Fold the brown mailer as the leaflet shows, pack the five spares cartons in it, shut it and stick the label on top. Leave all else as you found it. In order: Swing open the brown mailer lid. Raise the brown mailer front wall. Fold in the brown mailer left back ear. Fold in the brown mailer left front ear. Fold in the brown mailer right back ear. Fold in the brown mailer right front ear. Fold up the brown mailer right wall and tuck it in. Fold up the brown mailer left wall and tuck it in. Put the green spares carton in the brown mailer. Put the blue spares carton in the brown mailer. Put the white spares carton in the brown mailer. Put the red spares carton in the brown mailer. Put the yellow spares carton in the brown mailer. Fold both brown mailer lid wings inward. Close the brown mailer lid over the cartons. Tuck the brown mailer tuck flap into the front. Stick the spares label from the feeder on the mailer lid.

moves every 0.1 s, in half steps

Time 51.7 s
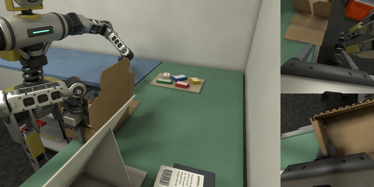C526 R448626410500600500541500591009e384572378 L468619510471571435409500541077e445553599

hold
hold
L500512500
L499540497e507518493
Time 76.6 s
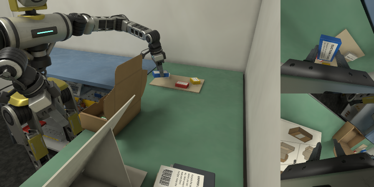C526 R445587385532589532461482590040e356550361 L530606529525597503488500599054e471543583

L396496404499532502500
L394496403499532502500e519504484
L393494405499532502500e527510472
L397492402500532500500e537524457
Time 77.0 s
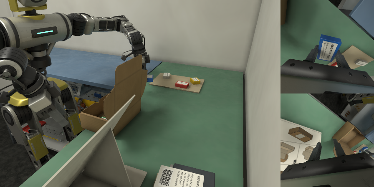C526 R445587385532589532461482590040e356550361 L508605509525597497511500599054e475544580

L401496400502530501500
L415498395499528502500
L428500390499524502500
L439502385500520500500
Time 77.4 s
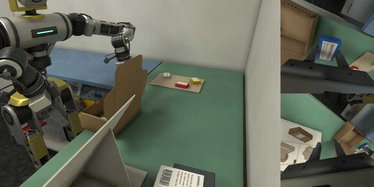C526 R445587386532589532461482590040e356550361 L489604487523597492531500595054e485553563

L446504380500518500500e542536366
L450504378499518502500e528526364
L450502378497518501500e514522367
L460502407498514499500
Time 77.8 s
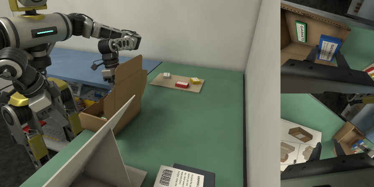C526 R445587385532589532461482591040e356550361 L478605461522597490543500590054e492560534

L479500454
hold
hold
hold
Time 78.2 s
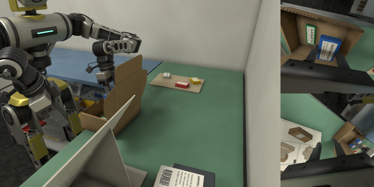C526 R445587386532589532461482590040e356550361 L475605455522597489546500589054e492561527

hold
L511534495
L518566491500502500500
L515582493
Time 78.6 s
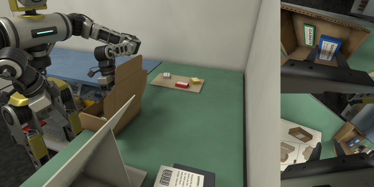C526 R445587385532589532461482590040e356550361 L477612454522597489546500589054e491564528

L505576496
L501560498
L500538500
L500518500
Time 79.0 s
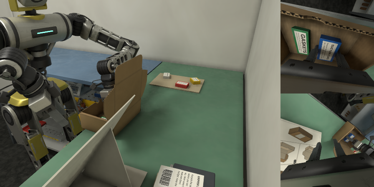C526 R445587385532589532461482590040e356550361 L478625454522597489547500588054e488570529

hold
hold
L500500500500500500515
L500500500500500500511
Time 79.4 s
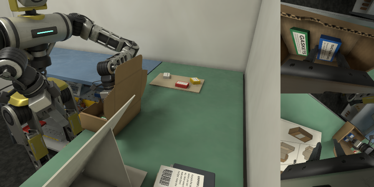C526 R445587385532589532461482590040e356550361 L478625454522597489547500588065e488570529

hold
hold
L500492500
L496454502e511476498
L494416508500498500500e517460500
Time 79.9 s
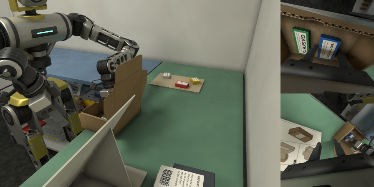C526 R445587385532589532461482590040e356550361 L478624454522597489547500588065e489568529

L502410528500492500500
L514428553502486501500
L534454589500476500500
L549474616500468500500
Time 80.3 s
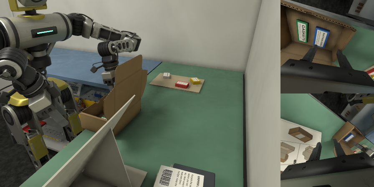C526 R445587385532589532461482590040e356550361 L481606465523597491537500593065e491560538

L554484630500464500500
L556488631502460501500
L562492628502456501500
L569498625502450501500
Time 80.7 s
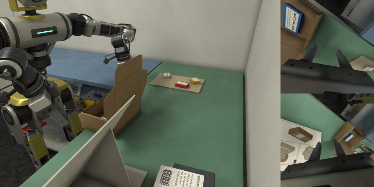C526 R445587385533589532461482590040e356550361 L493603493524597497509500600065e483553566

L574502622500442500500
L581506619501438498500
L583506616501436498500
L583506616500436500500
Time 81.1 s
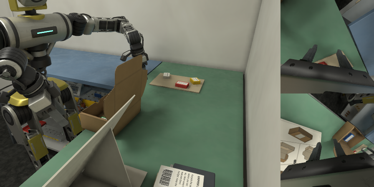C526 R445587385533589532461482590040e356550361 L510604518523597508465500594065e473544581

L582506617500436500500
L582506617500436500500
L580508616502436501500
L580508616503436499500
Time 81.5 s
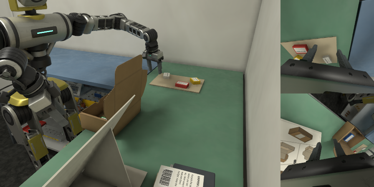C526 R445587385533589532461482590040e356550361 L527605544516597518425500567065e469541585

L580508613501436498500
L578508609501438498500e525512478
L567518593501448498500
L552524570501460498500
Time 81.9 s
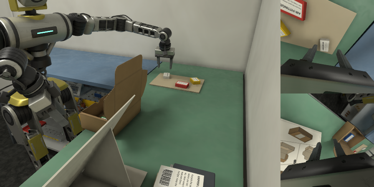C526 R445587385533589532461482590040e356550361 L543608567506597523404500528065e473544581

L528518537501478498500
L510506510
hold
hold
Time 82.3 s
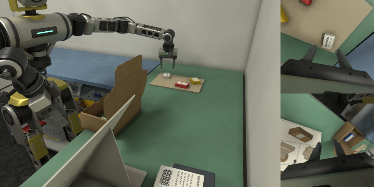C526 R445587385532589532461482590040e356550361 L547610572505597524402500518065e475546578

L501536503500500500493
L500568510500498500500
L500572510
L500552510
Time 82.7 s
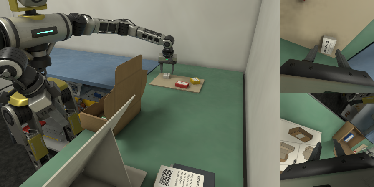C526 R445587385532589532461482590040e356550361 L547621573504597524401500517058e476549577

L501528506500500500500
hold
hold
hold
hold
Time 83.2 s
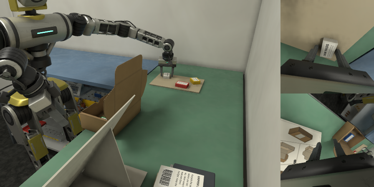C526 R445587385532589532461482590040e356550361 L547624574504597524401500517058e477550576

L500500500500500500474
hold
hold
hold
L499494497
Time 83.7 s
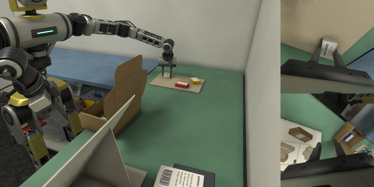C526 R445587385532589532461482590040e356550361 L547624574504597524401500517039e477550576

L498462489
L493428478500502500500
L480422459500512500500
L463440438500526500500
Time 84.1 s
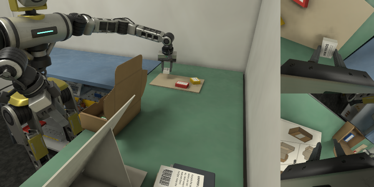C526 R445587385532589532461482590040e356550361 L546614571505597524402501519039e475546579

L443464417502544501500
L428482400501558503500
L419492388499564502500
L416494386499566502500
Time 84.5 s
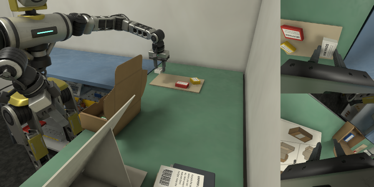C526 R445587385532589532461482590040e356550361 L531607549514597520417501556039e470542585

L414494385499566502500
L415494383499566502500
L415494383499566502500
L415494383501566503500e532520468
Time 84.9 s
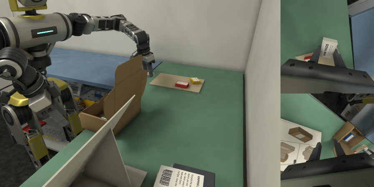C526 R445587385532589532461482590040e356550361 L513605524522597511453500588039e471544583

L415494383501566503500e541524455
L416494382499566502500e546530444
L421496382500560500500e551542426
L426496381500552500500e555544407
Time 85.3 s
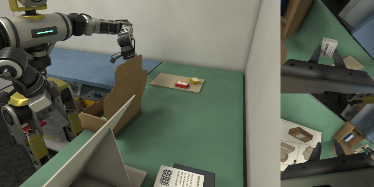C526 R445587386532589532461482590040e356550361 L495604499525597501499500600039e481550571

L433498379499540502500e553542388
L440502379499530502500e545540375
L445502379500524500500e535536369
L445502379500524500500e521530364
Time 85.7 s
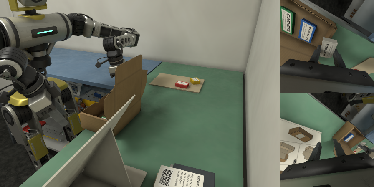C526 R445587385532589531461482591040e356550361 L482604473523597495524499597039e491559545

L444502377498524499500e508522365
L444502377498524499500e498514370
L443502378499524502500e485508373
L447502386499524502500e478504388
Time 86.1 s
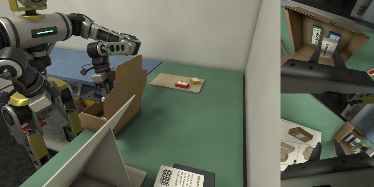C526 R445587385532589532461482591040e356550361 L470605447522597491540499592039e490562516

L467500428
L488500475498506499500
hold
hold
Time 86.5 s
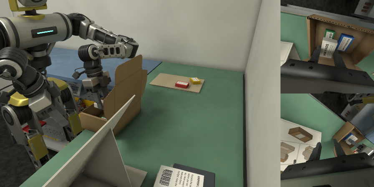C526 R445587386532589532461482590040e356550361 L466605438522597489547500588039e488562507

hold
hold
L511526495
L521554490
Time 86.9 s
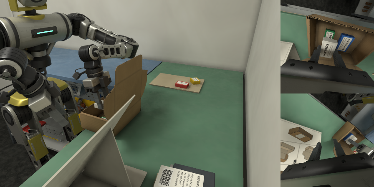C526 R445587385532589532461482590040e356550361 L466605438522597489547500588039e488563507

L516566494
L506562499
L500548500
L500530500
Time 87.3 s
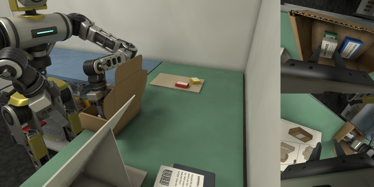C526 R445587385532589532461482590040e356550361 L469619437522597489547500588039e486569509

L498512499
hold
L500500500
L500500500
L500500500500498500514
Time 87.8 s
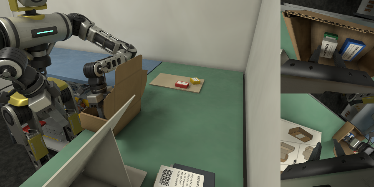C526 R445587385532589532461482590040e356550361 L469621436522597489547500588039e486569509

L500500500500498500511
hold
hold
L499492502
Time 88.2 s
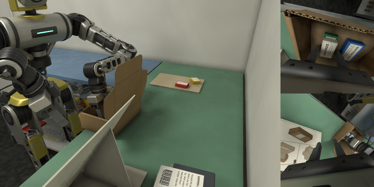C526 R445587385532589532461482590040e356550361 L469621436522597489546500589050e486570509

L495456507e512478501
L497422518e518462505
L513426548
L531454582
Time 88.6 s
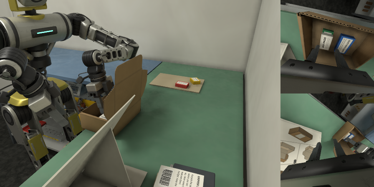C526 R445587385533589532461482590040e356550361 L469609441522597489546500589050e489564512

L546480609
L556492623
L557498632
L559498633e480460659
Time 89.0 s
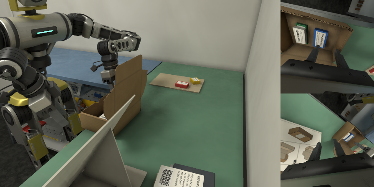C526 R445587385532589532461482590040e356550361 L480606467522597488546500589050e491560541

L561498630
L565498625502500501500
L580500613
L597500599
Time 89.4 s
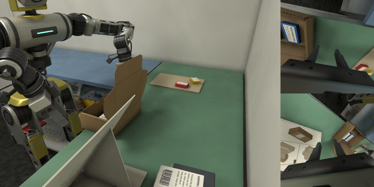C526 R445587386533589532461482590040e356550361 L495606493521597489546500589050e481550571

L612502584
L619502577500500500500
L623502575
L624502574
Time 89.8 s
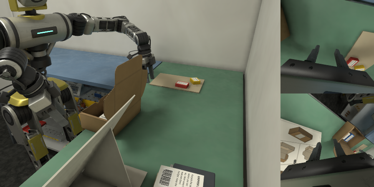C526 R445587385533589532461482590040e356550361 L519606510521597488546501589050e474545580

L624504574
L624504574
L623502572e525506471
L619504570
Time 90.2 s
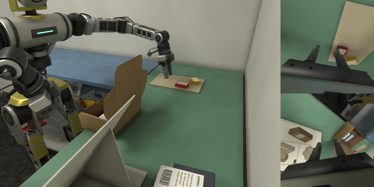C526 R445587385533589532461482590040e356550361 L546607527521597488546501589050e477546576

L603514559
L577524543
L543518522
L515506506
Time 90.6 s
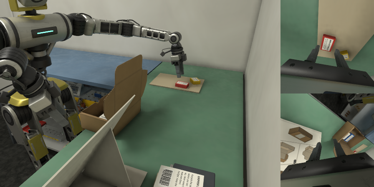C526 R445587385532589532461482591040e356550361 L563610537521597488546501589050e483549567

L501500498
hold
hold
hold
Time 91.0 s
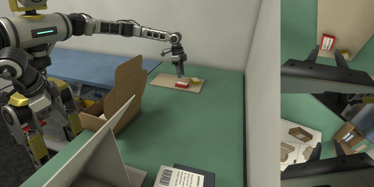C526 R445587385532589532461482590040e356550361 L563610537522597489546500589050e484549567

L498500499500500500518
hold
L500500500
hold
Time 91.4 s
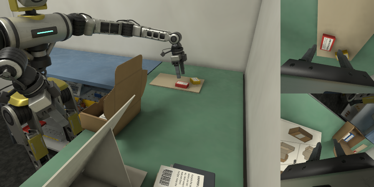C526 R445587385532589532461482590040e356550361 L563610537522597489546500589068e483549567

L505520496500502500500
L511552491500506500500
L515570489500506500500
L513562492500504500500
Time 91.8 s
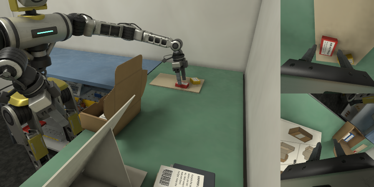C526 R445587385532589532461482590040e356550361 L565621535521597488549500587068e485553563

L508538496
L504516498
hold
hold
hold
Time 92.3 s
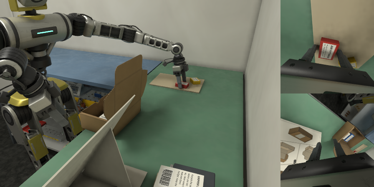C526 R445587385532589532461482590040e356550361 L566624535521597488549500587068e486555560

hold
hold
hold
L500498500
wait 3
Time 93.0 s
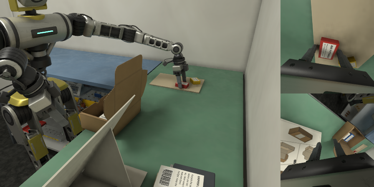C526 R445587385532589532461482590040e356550361 L566624535521597488549500587068e486555560

L500500500500500500474
hold
hold
hold
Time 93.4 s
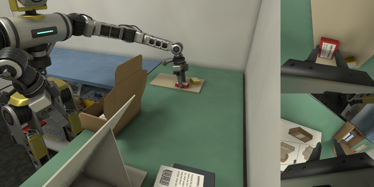C526 R445587385532589532461482590040e356550361 L566624535521597488549500587050e486555560

L495480504
L485444507500500500492
L470422501
L449430486
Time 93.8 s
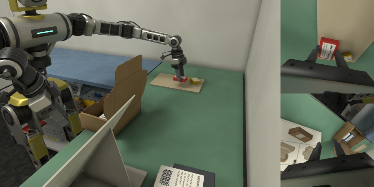C526 R445587385532589532461482590040e356550361 L561613535521597488549500587049e484551566

L423452467
L400472448
L383486434499498502500
L377492428
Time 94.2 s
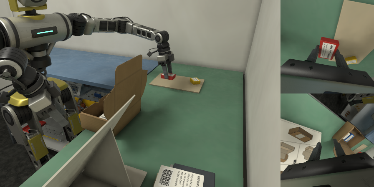C526 R445587385532589532461482590040e356550361 L540607523522597488548500587049e476546578

L377494428
L377494428e493486510
L376492426502498501500e503492499
L377490428e512506486
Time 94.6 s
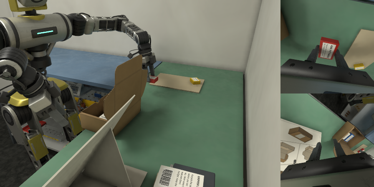C526 R445587385532589532461482590040e356550361 L517605510522597489548499588049e474543581

L380494424499498502500
L386496419
L399496411
L418498400
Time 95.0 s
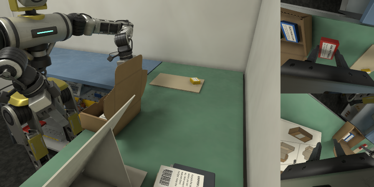C526 R445587386532589532461482590040e356550361 L491604490522597488547500588049e481549571

L435502390
L445504382500498500500e549540359
L449502377e536530350
L449502377e519526353
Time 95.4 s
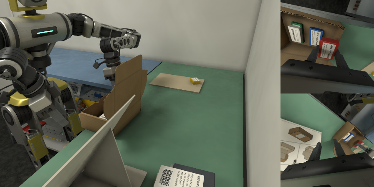C526 R445587385532589531461482591040e356550361 L479604464522597489546500589049e491558542

L458502406
L479500454
hold
L502500501
